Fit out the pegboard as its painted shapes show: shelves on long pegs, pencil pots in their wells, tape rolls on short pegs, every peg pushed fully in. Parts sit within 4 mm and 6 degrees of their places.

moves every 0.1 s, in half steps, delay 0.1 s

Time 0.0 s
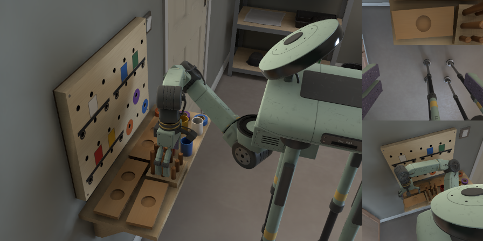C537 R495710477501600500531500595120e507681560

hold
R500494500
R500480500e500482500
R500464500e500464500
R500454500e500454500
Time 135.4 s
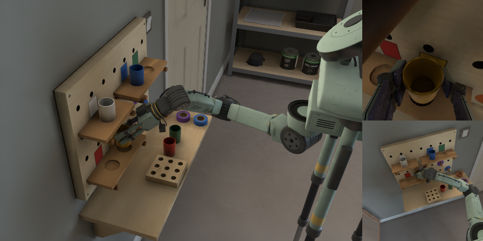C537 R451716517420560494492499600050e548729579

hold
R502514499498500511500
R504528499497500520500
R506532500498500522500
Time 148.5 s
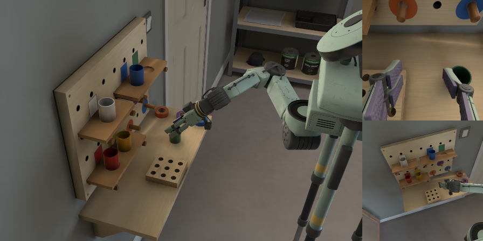C537 R498737557434572521531501595064e603706607

R533552579e586534496
R521538552499500498500
R510520526
R502506510
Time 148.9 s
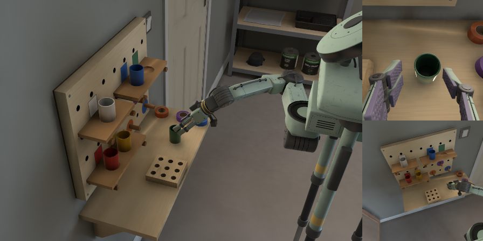C537 R505748574436574520530500595064e622715607

hold
R500500500
R500500500
R492512503
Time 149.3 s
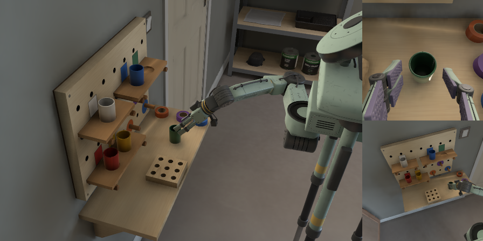C537 R505749575436574520530500595064e623716606

R481530507
R469546509
R466552511
R471544508500502500500e472520500
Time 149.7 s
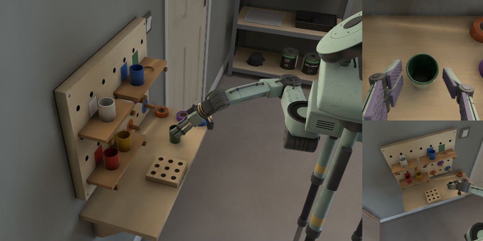C537 R501756577436574520530500595064e620719607

R481528507500502500481
R492514503
hold
hold
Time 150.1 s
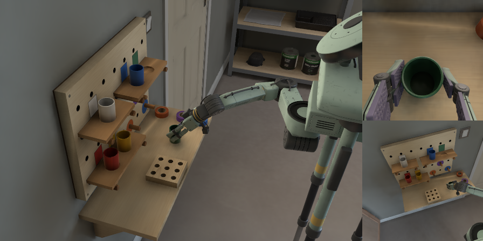C537 R497761578437575521531500595052e617722607

hold
hold
R500498500500500500494
R500486500
R500470500
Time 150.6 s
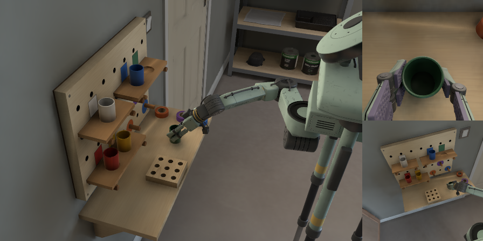C537 R497761578437574521531500595050e617722607

R499444498
R499418496e491446503
R499392492
R500376489
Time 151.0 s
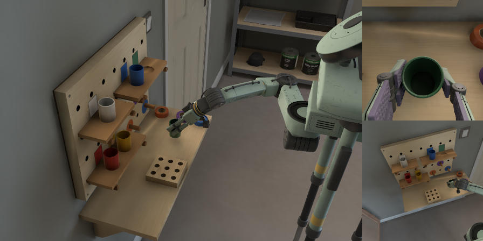C537 R497751577437574521531500595050e616716607

R501368487e483426495
R501362485e482418492
R499364485e481420488
R497368486e477426485
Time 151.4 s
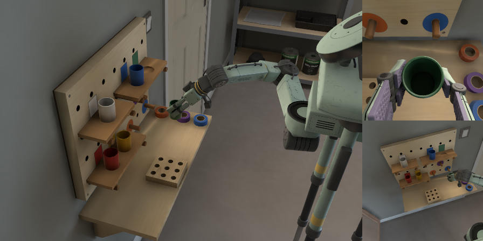C537 R498723575437575521531500595050e612700606

R495364487e472426481
R493362488e470426477
R487364488e464426473
R479366490503500501500e451438471
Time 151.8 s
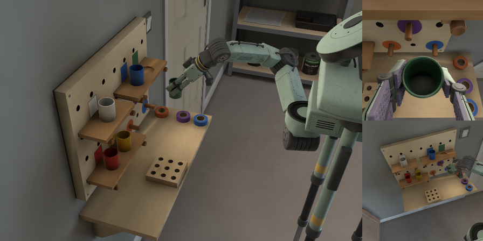C537 R497695572437575520531501595050e607685602

R462378495503500503500e428458473
R441398502501500504500e421466471
R416436514e411486473
R398470523e405502473
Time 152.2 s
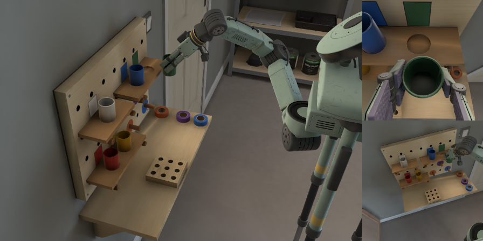C537 R489669571436574520530500595050e594674596

R406500522e426508478
R430508517
R464506511
hold
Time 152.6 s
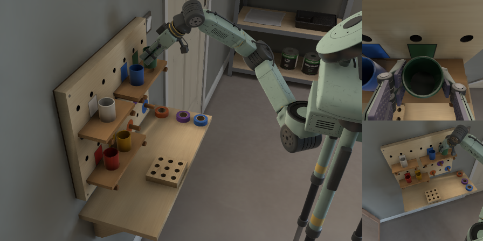C537 R471666574436574520531500595050e578674591

R496504501
hold
hold
hold
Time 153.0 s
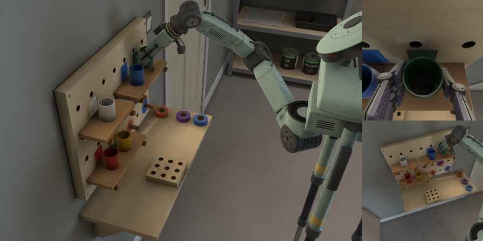C537 R470666575435573521531500595050e577674591

R498512501497500491500e492492501
R496522501494500483500e481490494
R494526500493500481500e479494490
R494526502494500485500
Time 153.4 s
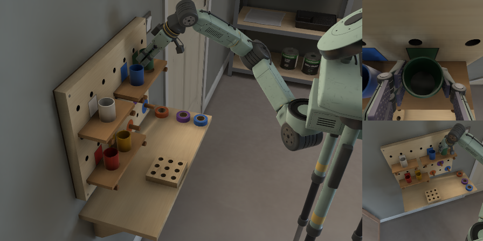C537 R469669575441579519531500595050e575673591

R496514501
R498508501501500502500
R503504501505500513500
R508506499508500521500
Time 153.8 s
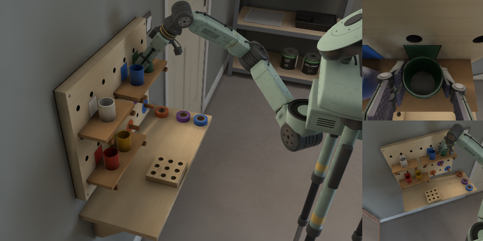C537 R468672575443580518531500595050e573674590

R508506497505500519500
R504504499502500512500
hold
R500502500
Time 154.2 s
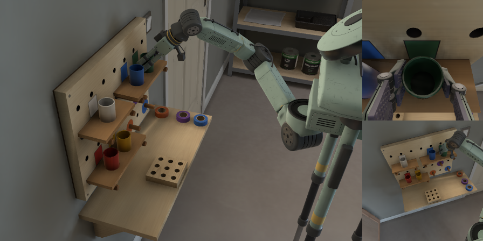C537 R470673575434572521531501595050e579678594

hold
hold
R500502500500500500514
hold
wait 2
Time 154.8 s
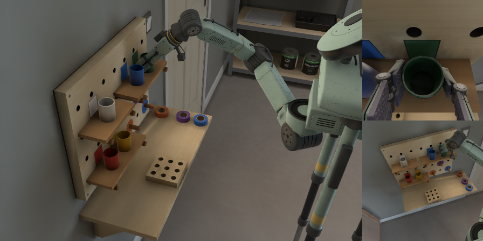C537 R470673575434572521531501595053e579678595

hold
hold
R506492498
R517478494
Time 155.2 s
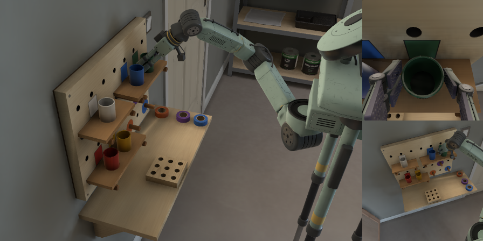C537 R470673575434572521531501595064e579678594

R528460490e515474494
R538448488e521466492
R549460493498500494504
R559492499494500485500
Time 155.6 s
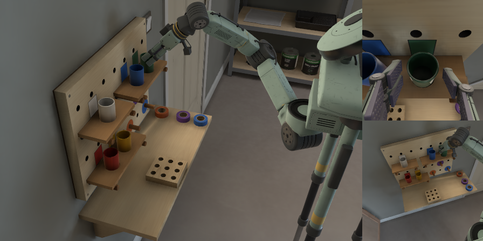C537 R477665573434572521531501595064e582674594

R568536516494500477500
R578572531492500471500
R572598546491500469503e546544532
R561614556491500469500e545548530
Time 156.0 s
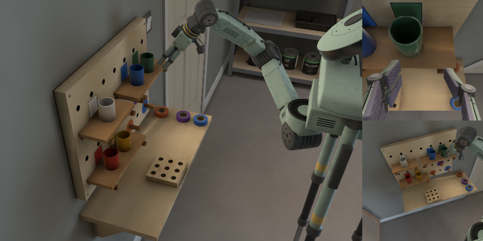C537 R491673577447583517531500595069e588676596

R544622561491500469500e549534523
R532622563490500472500e539532518
R523620564490500474500e523542517
R517622564491500476500e508552516
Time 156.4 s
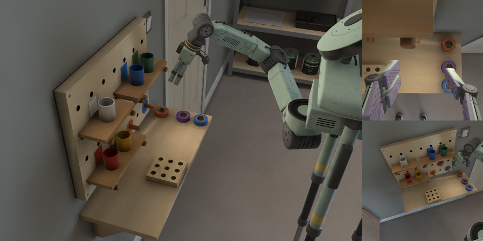C537 R500698590465593511531500595071e597684602

R513624565493500475508e499554513
R511622566493500475500e495554510
R511622564494500477500e490552508
R512622562494500479500e489548506
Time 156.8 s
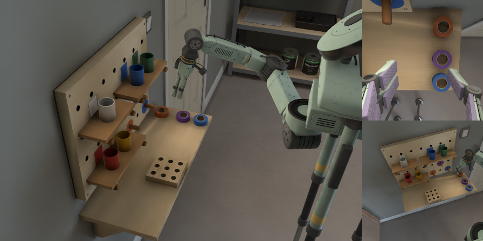C537 R503724603482598505531501595079e598695605

R515624558494500479500e489546504
R515618552495502481500e488546502
R513598542497502486500e490540502
R511574530498500490500e495532504
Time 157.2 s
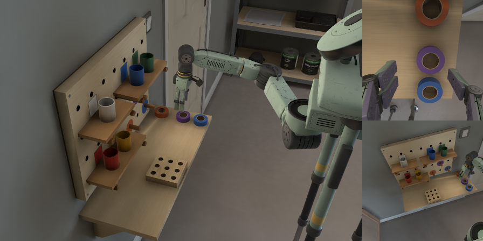C537 R505750615497600501531500595079e596706606

R506544517e497518503
R501518508
hold
hold
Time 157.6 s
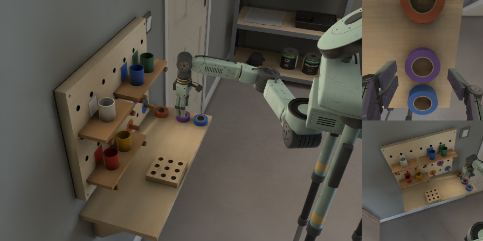C537 R506758618500600500531500595079e595710606

hold
hold
R500498500
R500496500
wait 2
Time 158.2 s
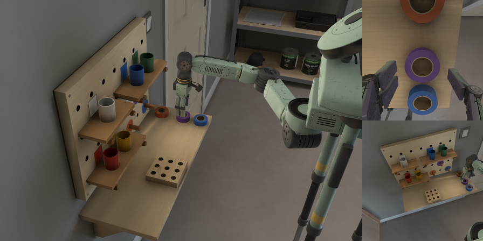C537 R506757618500600501531500595079e595710606

hold
R500516500
R502532499
R502544499
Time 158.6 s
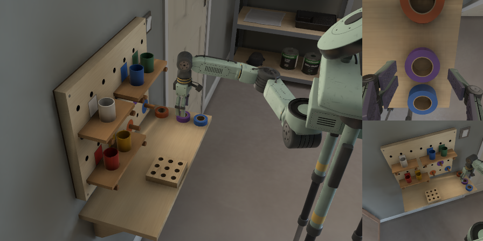C537 R506757618500600501531500595079e595711606

R500546500
R500538500
R500522500498500501479
R500508500
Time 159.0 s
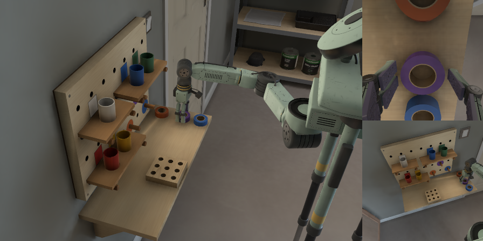C537 R507766618500600500531500595079e596716606

R500502500
hold
hold
hold
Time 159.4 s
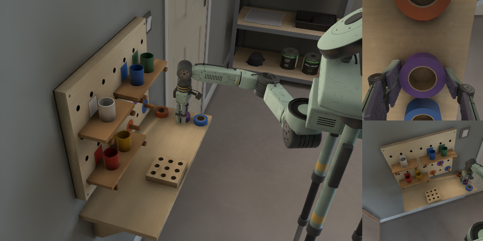C537 R507768618500600500531501595066e596716606

hold
hold
R500498500500500500490
R500484500
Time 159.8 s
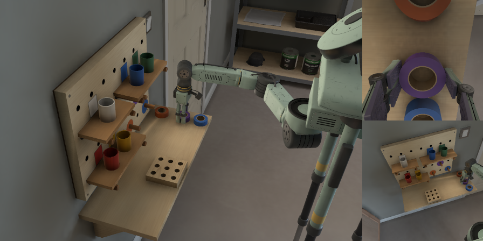C537 R507768618500600500531500595064e596716606

R499468498501500502500e501480502
R490450484507500519500e525482506
R479438465514500538500e556496507
R468418441517500553500
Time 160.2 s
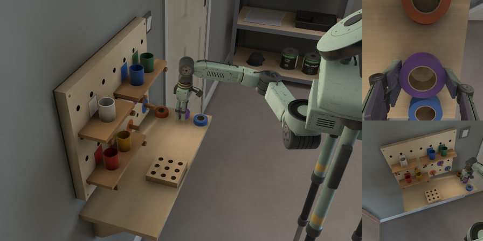C537 R505761616491600503531500595064e598714606

R460412427518500560500e567512503
R456408416519500563500e560516501
R457410411520500567500e546526498
R457416411521498569500e535540496
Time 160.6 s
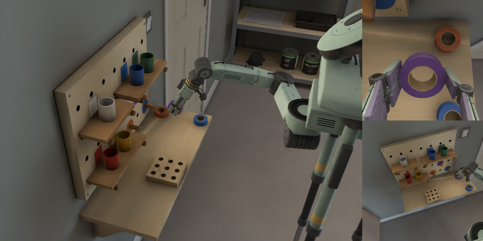C537 R497742601451586517532500595064e611715607

R455416412524498570500
R454424415524498570500
R450430422522500571500
R447436430521500569500
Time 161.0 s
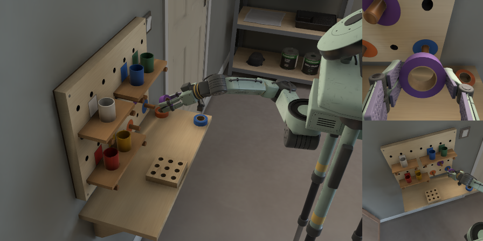C537 R488725583417548527531500595064e615725606

R446444439522500565500e449600472
R452458456517500553500e455586470
R463474469513500540500
R478490487508500521500
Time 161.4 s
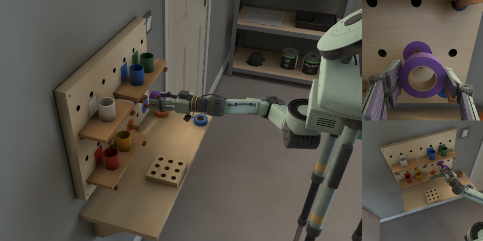C537 R479715572405510531531501595064e605744601

hold
hold
hold
hold
hold
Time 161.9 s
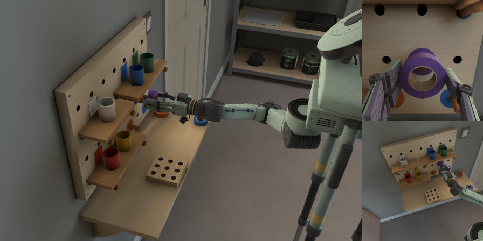C537 R476714570405500531531500595064e603749599

hold
R500502500
hold
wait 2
R481502507
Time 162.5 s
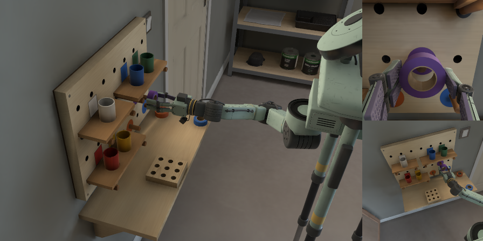C537 R476714570405500531531500595064e603749599

R464502511
R452504513
R454504515e473490501
R468506512e484492502
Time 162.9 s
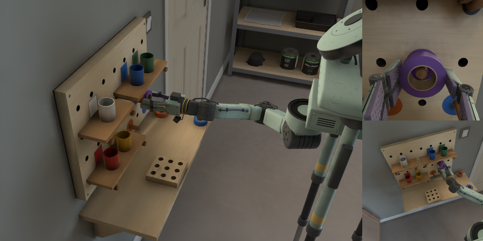C537 R470714572405500531531500595064e599749598

R484508504500498500500e494500500
R494508502
hold
hold
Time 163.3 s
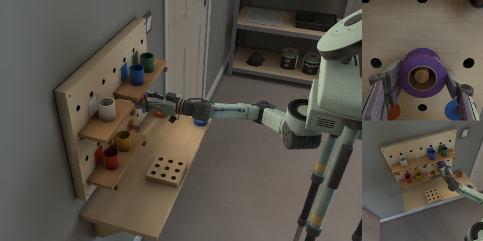C537 R465716573405500530530500595064e596748598

hold
hold
hold
R501500497
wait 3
R498500501
R498502501500500500515
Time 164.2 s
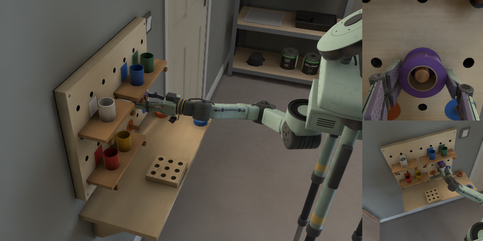C537 R465716573405500530530500595064e596748598

R498502501
hold
hold
R502500499
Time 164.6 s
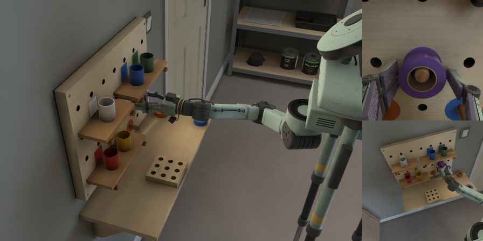C537 R465716573405500530530500595079e596749598

R516500496
R531500491
R544500486
R550502486499500496500e536500504
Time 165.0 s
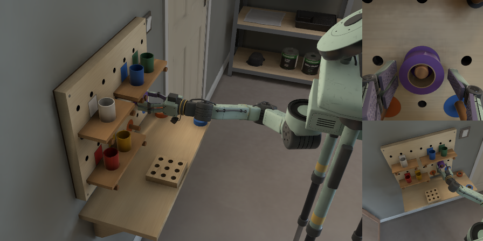C537 R468716573405500530530500595079e598750598

R556514503494500483500e547470517
R561530522490500467500e559440527
R576548545485500452500
R591560562482500440500
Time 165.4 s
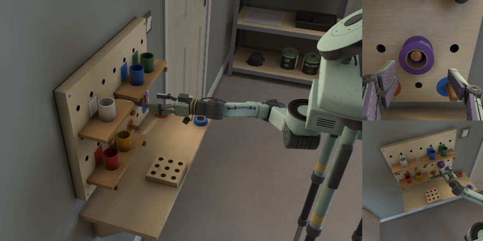C537 R478718572405508530530501595079e608745601

R597564573480500433500
R596564576478500427500
R589560574475500426500
R584558571475502426500e517402505
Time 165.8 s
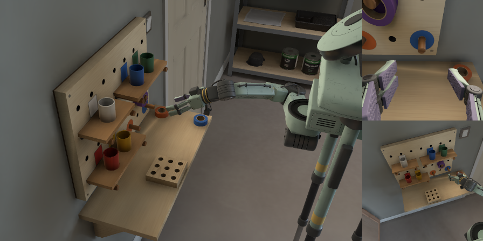C537 R499732587420555526530500595079e627726605

R575558566476502428500
R574562567475500426500
R570568564476500428500
R567570561479500431500
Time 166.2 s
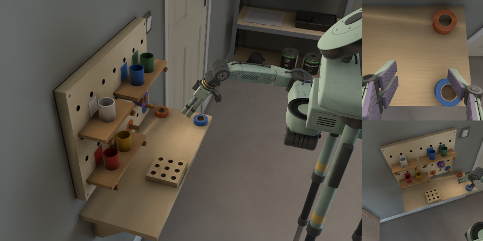C537 R513743599453587515531500595079e628710606

R551558545484500446500
R535544532487500460500e456484503
R516522515494502479500
hold
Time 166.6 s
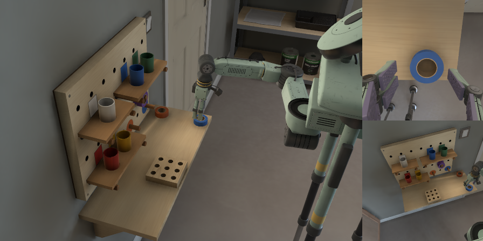C537 R526757611496600500530501595079e618706607

hold
R500500500500500500500
R498504501
R499516503
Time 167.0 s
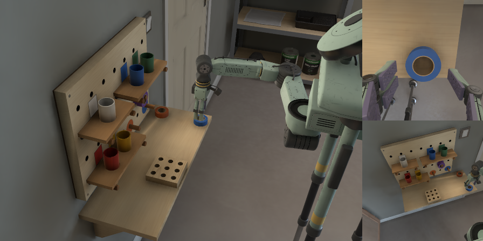C537 R527757611500600500531500595079e617705607

R499530503
R501542502
R500544500
R500538500
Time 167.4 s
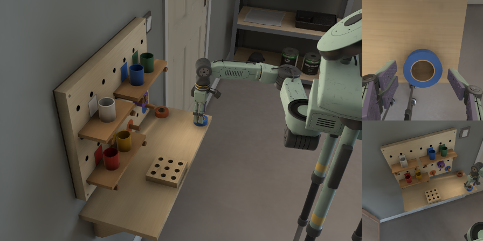C537 R527763612500600500531500595079e617708607

R500522500501500502479
R500510500
hold
hold
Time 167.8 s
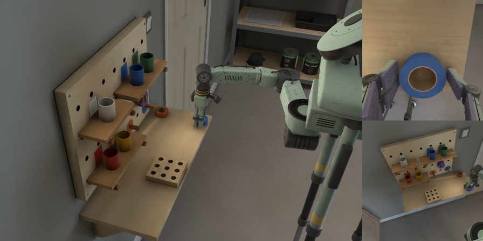C537 R527768612500600500531500595072e618712607

hold
hold
R500498500
R500484500500500500490
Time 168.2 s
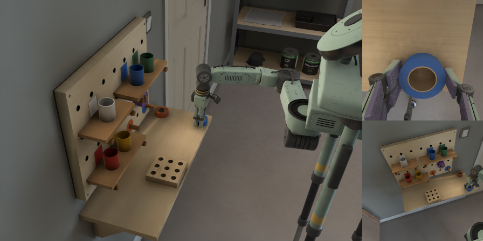C537 R527768612500600500531500595064e618712607

R497468499501500502500
R485458493506500517500e523486498
R469456484514500538500
R451450471517500553500
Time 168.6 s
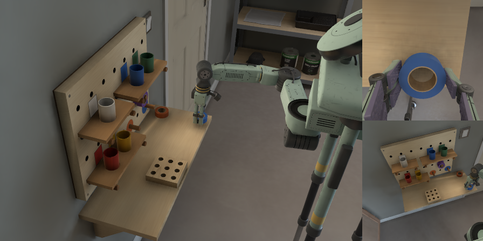C537 R526763611495600502531500595064e619710607

R435446462520500565500
R427446457521498569500e553546489
R427450457524498570500
R429458458523500568500
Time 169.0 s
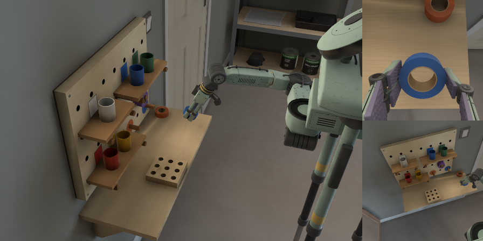C537 R515754605460590513531500595064e630716605

R429464458522500571500
R428470460522498571500
R427470463522498571500
R429474469521500569500e473660438
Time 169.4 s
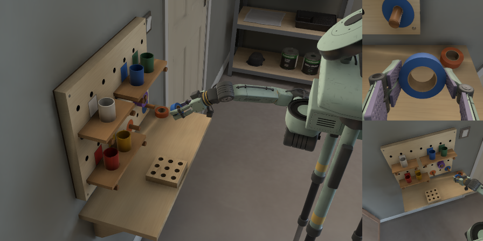C537 R499744595419552526531500595064e633737601

R430478472522500565500e462660420
R444486480519500551500e460632421
R458492485514500538500e466598431
R479500495507502519500e483552459
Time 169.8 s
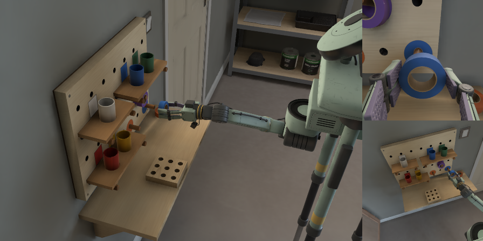C537 R485739590405509530530500595064e626767587

R493502498
R500502500500500500500
R500502500
R496502501
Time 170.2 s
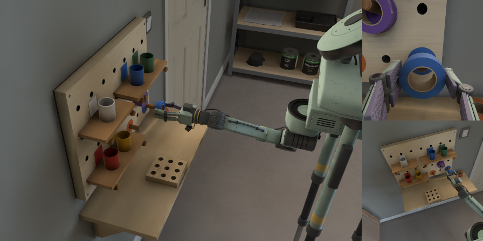C537 R482739589405500531531500595064e624773582

R481500505
R464500511
R452504513
R452506515
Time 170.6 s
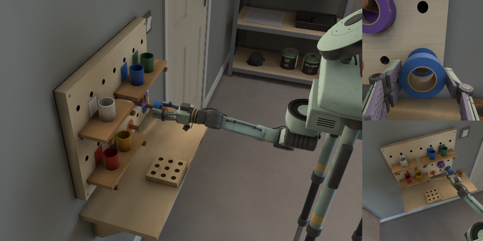C537 R480739590405500531531500595064e620772583

R468506512
R483508506
hold
R498504501
